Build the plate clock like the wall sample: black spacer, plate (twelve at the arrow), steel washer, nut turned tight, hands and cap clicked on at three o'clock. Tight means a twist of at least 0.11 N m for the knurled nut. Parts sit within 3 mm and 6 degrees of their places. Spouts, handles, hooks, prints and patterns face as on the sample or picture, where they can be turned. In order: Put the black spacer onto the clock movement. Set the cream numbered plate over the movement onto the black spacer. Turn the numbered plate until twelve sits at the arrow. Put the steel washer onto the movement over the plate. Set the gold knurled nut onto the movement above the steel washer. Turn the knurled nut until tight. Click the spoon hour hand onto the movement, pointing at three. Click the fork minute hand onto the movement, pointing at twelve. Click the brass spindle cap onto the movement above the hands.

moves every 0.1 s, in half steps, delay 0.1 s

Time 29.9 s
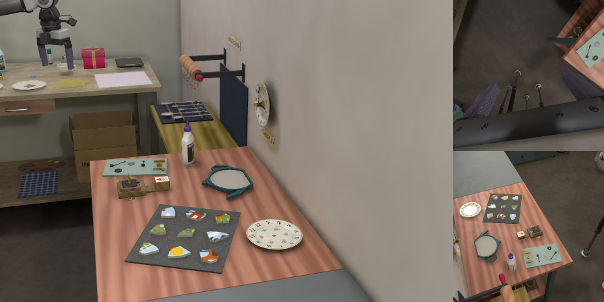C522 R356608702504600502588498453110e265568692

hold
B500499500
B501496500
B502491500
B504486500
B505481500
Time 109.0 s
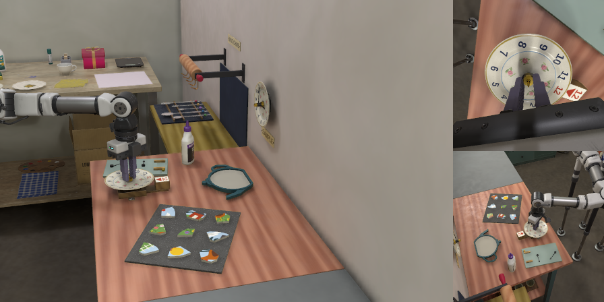C522 R430670609500600500568501573017e339613615

R502502502502604498500
R502502502502614498500
R502502502500614498500
R502502502500614498500
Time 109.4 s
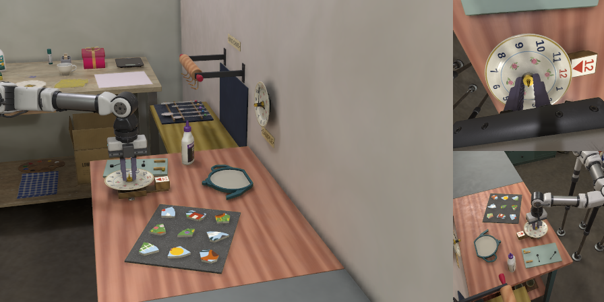C522 R430670609499600500600501506017e339606617

R502502500500616496500
R502502500500616496500
R502502500500616498500
R502502500500614498500
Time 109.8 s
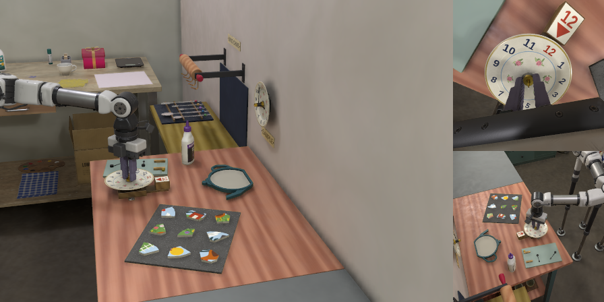C522 R430670609500600500574500433017e340601618

R502502502500614498500e500488502
R502502502500614496500
R502502500500614496500
R502502500500614498500
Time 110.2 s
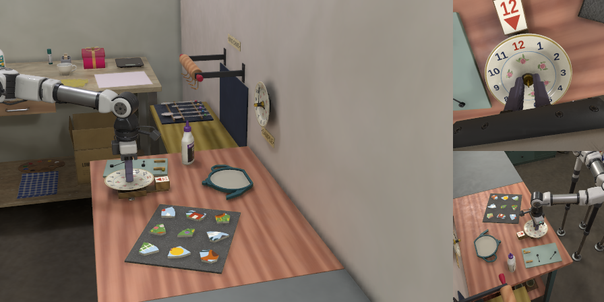C522 R430670609500600500504500400017e340598619

R502502500500614498500
R502502502500614498500
R502502502500614498500
R502502502500614498500
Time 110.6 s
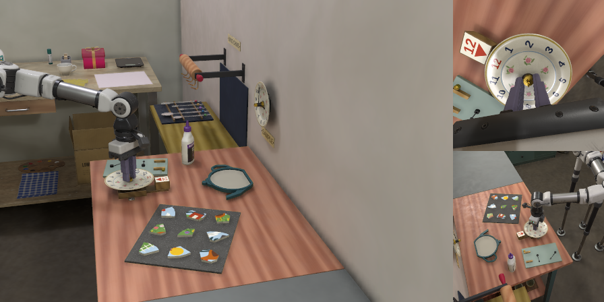C522 R430671609500600500431500427017e341593619

R502502500500614498500e502494500
R502502500500614498500
R502502500500614496500
R502502502500614496500
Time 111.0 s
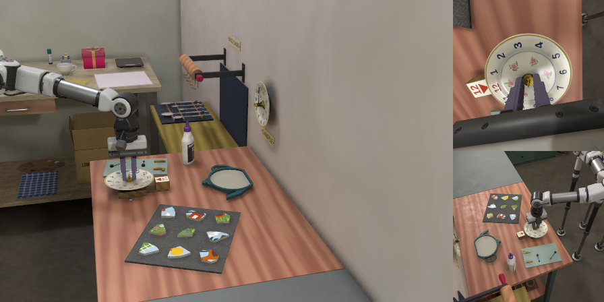C522 R430671609499600500400499498017e342591619

R502502500500614498500
R502502500500614498500
R502502500500610498500e504496500
R502502500500596498500
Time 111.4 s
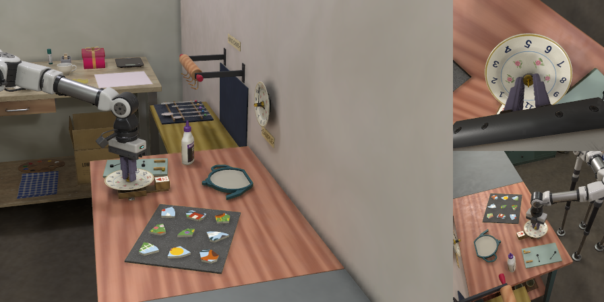C522 R430671609499600500428500570017e342588619

R502502500500578498500
R502502500500546498500
R502502500500518498500
hold
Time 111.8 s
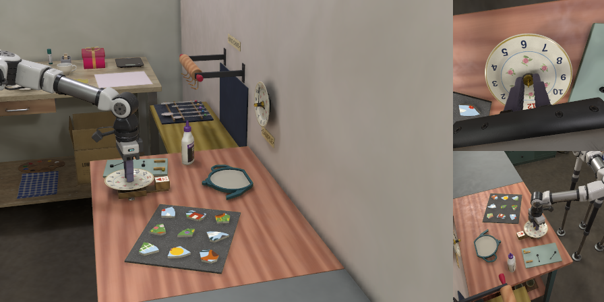C522 R430671609499600500466500594017e343588619

hold
R502502500500500498509
hold
hold
R502502500498498500500
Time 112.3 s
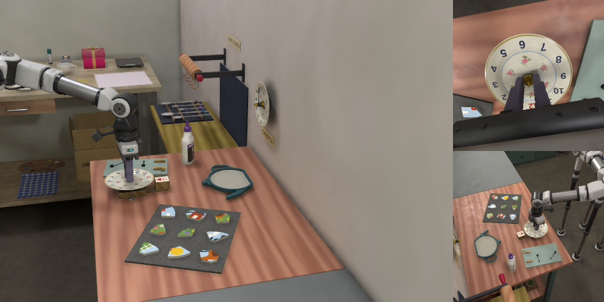C522 R430671609500600500468500595017e342588619

hold
hold
R500500500500494500500
R500500500502472500500
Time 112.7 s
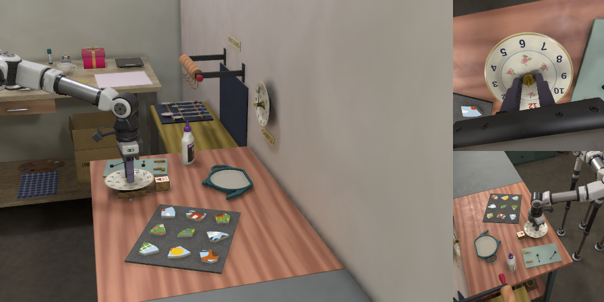C522 R430671609500600499467500594026e342588619

R500500500502446500500
R500500500500420500500
R500500500498400502500e496512500
R500500500498392502500
